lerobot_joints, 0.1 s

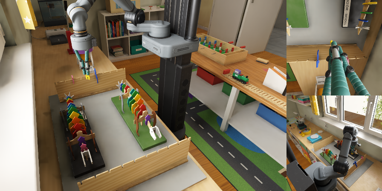R joints 35 -56 38 90 -16 58 -123, 577 64 226, 3 1 -100, 77 63 3, 8. Torso joints 797. Base. Camera 797 1036 710, -42 -71 -56, -86 51 0
{"j1.pos": 34.6, "j2.pos": -56.2, "j3.pos": 38.0, "j4.pos": 90.4, "j5.pos": -15.6, "j6.pos": 58.4, "j7.pos": -123.3, "grip.pos": 6, "t1.pos": 796.7, "forward.pos": 0.0, "left.pos": 0.0, "turn_left.pos": 0.0}

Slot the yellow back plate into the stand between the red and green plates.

{"j1.pos": 34.5, "j2.pos": -64.4, "j3.pos": 33.9, "j4.pos": 98.7, "j5.pos": -14.3, "j6.pos": 54.6, "j7.pos": -128.3, "grip.pos": 0, "t1.pos": 796.7, "forward.pos": 0.0, "left.pos": 0.1, "turn_left.pos": 0.0}
